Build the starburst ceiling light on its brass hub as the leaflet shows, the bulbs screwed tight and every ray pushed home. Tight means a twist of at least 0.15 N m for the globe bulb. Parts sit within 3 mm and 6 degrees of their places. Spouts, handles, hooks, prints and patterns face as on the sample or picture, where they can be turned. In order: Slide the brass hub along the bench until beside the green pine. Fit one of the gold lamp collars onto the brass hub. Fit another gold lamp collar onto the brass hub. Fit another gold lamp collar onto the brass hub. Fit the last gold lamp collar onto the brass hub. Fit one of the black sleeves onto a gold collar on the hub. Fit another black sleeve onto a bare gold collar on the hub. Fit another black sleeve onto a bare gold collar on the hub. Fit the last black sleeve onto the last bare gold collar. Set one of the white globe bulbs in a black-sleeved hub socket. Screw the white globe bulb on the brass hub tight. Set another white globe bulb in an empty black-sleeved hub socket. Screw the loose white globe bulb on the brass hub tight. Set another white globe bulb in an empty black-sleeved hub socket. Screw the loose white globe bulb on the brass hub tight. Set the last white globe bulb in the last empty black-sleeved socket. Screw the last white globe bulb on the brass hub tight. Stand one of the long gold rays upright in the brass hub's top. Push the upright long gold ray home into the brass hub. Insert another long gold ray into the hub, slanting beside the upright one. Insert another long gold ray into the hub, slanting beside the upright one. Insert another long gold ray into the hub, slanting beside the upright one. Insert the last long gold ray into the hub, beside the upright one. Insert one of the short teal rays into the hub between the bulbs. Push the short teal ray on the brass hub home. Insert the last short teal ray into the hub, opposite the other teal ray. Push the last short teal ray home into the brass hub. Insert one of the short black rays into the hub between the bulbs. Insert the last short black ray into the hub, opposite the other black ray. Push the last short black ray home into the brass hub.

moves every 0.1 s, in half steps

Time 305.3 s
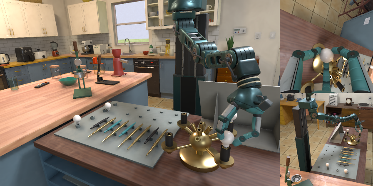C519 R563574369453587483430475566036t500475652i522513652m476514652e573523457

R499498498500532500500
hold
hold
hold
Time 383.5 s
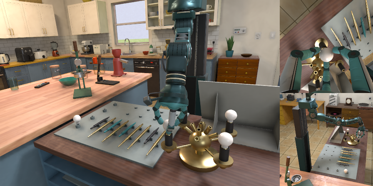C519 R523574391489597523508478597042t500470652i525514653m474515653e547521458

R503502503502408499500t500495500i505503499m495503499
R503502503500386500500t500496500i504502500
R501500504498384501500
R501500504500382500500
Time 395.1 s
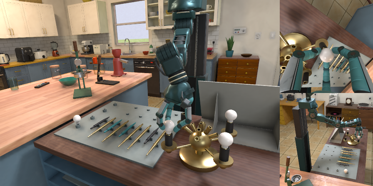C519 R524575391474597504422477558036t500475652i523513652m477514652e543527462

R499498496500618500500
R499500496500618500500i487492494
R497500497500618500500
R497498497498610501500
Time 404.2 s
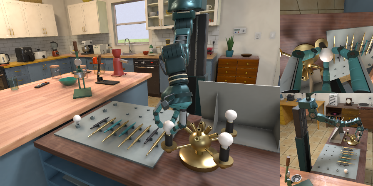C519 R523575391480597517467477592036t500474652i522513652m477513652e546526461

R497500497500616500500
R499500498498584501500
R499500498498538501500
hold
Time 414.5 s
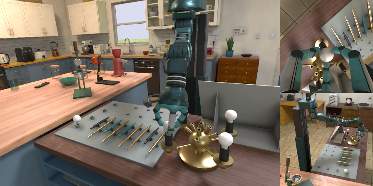C519 R523575391490597523513478597042t500471652i525515653m474515653e547521458

R501500504489444504500i506504499
R502502506485428505500i504502500
R500500506482412504500
R500500506481400500500
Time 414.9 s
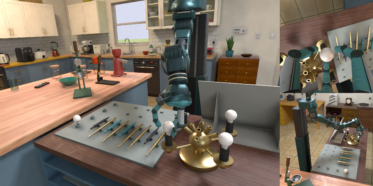C519 R524576391480598509473486595053t500466652i530518652m470517652e547536465

R498500507479396494500
R496502506480394492500
R492502502483394487500
R494498500487402485500
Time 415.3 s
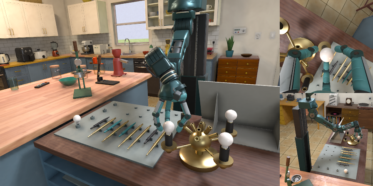C519 R523576392491597478409501542053t500466652i531518653m469518652e538538470

R496498501492440488500
R500498500
hold
hold
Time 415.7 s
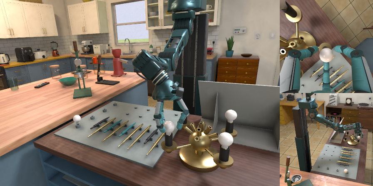C519 R523576391503596474402507517053t500466652i531518653m469518652e533532468

Rt500503500i497498500m503499500
Rt500505500i495497500m504498500
Rm504498500
Rt500504500i495497500m504498500
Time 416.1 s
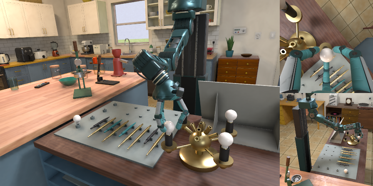C519 R523576392502597474402507517046t500469652i527516653m472516652e533532468

R500500500t500504500i495497500m504498500
Rt500504500i495497500m504498500
Rt500504500i499500500m504498500
R500500500500506500500t500501499i496498498m502499499
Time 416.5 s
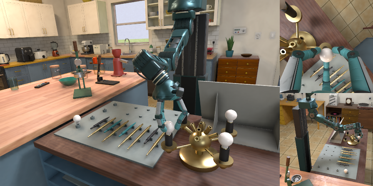C519 R523576391502597474402507517039t500473652i524514653m475514653e533532468

R500502500501540502500t500505498i491495496m508496497
R503502501501576502500t500507497i488493495m510494496
R504500501500596500500t500509497m511494496
R504500501500604500500t500510496i488493495m512493495
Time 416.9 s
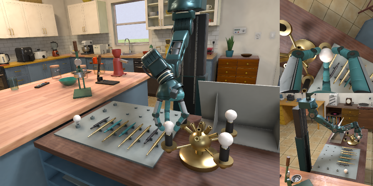C519 R523576391490597476419506559036t500474652i522513652m477514652e539543473

R504498501498608501500t500511496i486492494m513493494
R504498501498610501500
R504498499498610501500
R503498497500608500500t500509497
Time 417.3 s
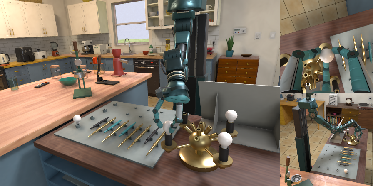C519 R523576392477597490483506598036t500476651i523513653m476514652e550548473

R503496497499576503500
R503496497499534503500
hold
hold
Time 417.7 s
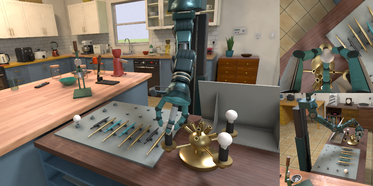C519 R523576392474597498516507598036t500476651i523513653m476514652e553546471

R502498499t500506498i487493494m512493495
R500500500502500499500t500503499i494497498m505497498
Rt500499500i501500500m499500500
R501498502t500499500
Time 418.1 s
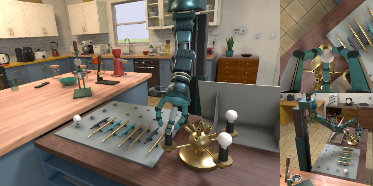C519 R523576392475597498515506599038t500476652i524514653m475514652e553546470

R504486501501502502500t500498500i501501500m499501500
R507472502499502504500t500498500i502501500m498501500
R504450507497500505500t500496500i504502500m496502500
R494440515497500503500t500490500i508505499m493504500
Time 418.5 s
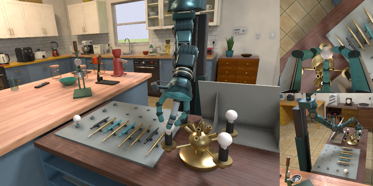C519 R524570392472596497516507598043t500472652i527515653m473516652e554545470

R458452533494502500500t500491500i506504499m495503500
R421476549493504498500t500493500
R399498558493506498500t500497501
R397508559491506499500
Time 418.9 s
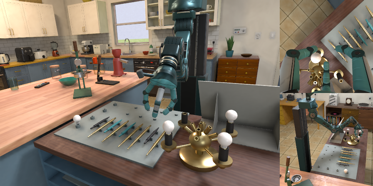C519 R510564401473596493518512598058t500463652i533519652m468519652e546548474

R399516558491506499500
R401518558491506499500
R403520557491506499500
R404520559492506501500
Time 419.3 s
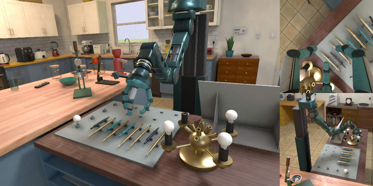C519 R489568413474596488523519596059t500462653i533519652m468519652e536553484

R405520563492506501500
R407522564492506501500
R409522568492508502500
R411524569492508502500
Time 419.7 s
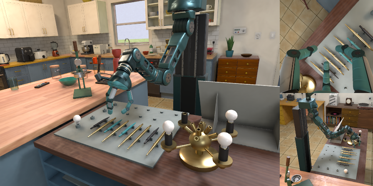C519 R469572426472595483527525593059t500462653i533519652m468519652e528557494

R411522569492508501500
R411522569490508501500
R412522571490508501500
R412524573490508501500
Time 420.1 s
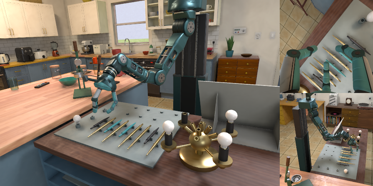C519 R450577441471593478532531589059t500462653i533519652m468519652e521558504

R412522573490510501500
R414524572490510501500
R417524574490510503500
R417526575490510503500
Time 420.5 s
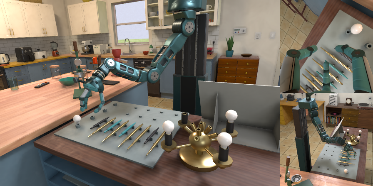C519 R432582456468591474538538585059t500462653i533519652m468519652e514557513

R418524577490512503500
R420524577489512504500
R427530572489512504500
R439538564490510503500
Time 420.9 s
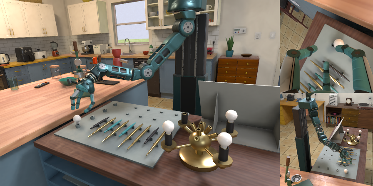C519 R415588472464588469544545578059t500462653i533519652m468519652e507552521

R459542543494506502500
R480542521498504501500
R494526506
R500510500
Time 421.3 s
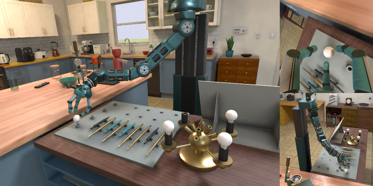C519 R409595479463587468546547575059t500462653i533519652m468519652e503550524

hold
hold
R501504497
R501512496
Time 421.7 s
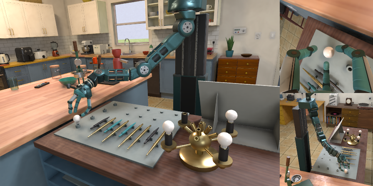C519 R409596478463587468546547575059t500462653i533519652m468519652e503550524

R500520494498500501500
R498524494
R499526498
R500524500
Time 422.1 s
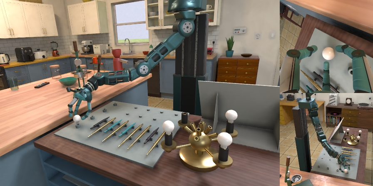C519 R409601477462587468546548575059t500462653i533519652m468519652e503549523

R501520502
R500514500
R500508500
hold
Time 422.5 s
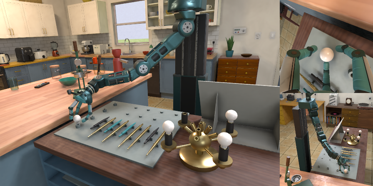C519 R409604478462587468546548575059t500462653i533519652m468519652e502548523

hold
Rt500503500i498499500m502499500
Rt500506500i496498500m504498500
Rt500506500m504498500
R500500500500498500500t500506500i496498500m504498500
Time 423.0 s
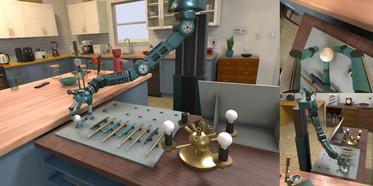C519 R409604477462587468546548575049t500468653i529517652m471517652e502548523

Rt500506500i496498500m504498500
Rt500506500i496498500m504498500
Rt500506500i496498500m504498500
Rt500506500i496498500m504498500
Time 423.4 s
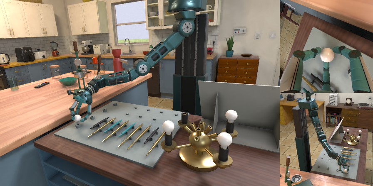C519 R409604478463587467546548575039t500475653i526515652m475514653e502547523

Rt500501500i501500500m504498500
Rt500504498i496498498m504498498
Rt500508496i490494496m509495496
Rt500509496i489494496m509495496
